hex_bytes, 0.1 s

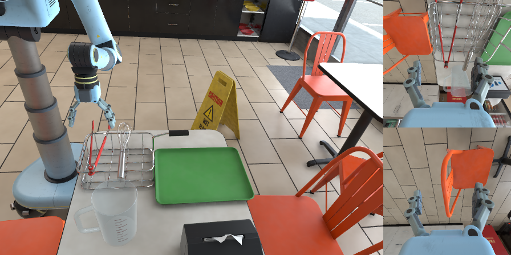R -844 557 540, 0 100 0, 99 0 13, 104. L -275 552 676, 3 98 -18, 99 -1 13, 104. Camera 1509, 5 62 79, 100 -9 0

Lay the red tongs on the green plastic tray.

7F97FB87080080080000081F7FE864800800800000
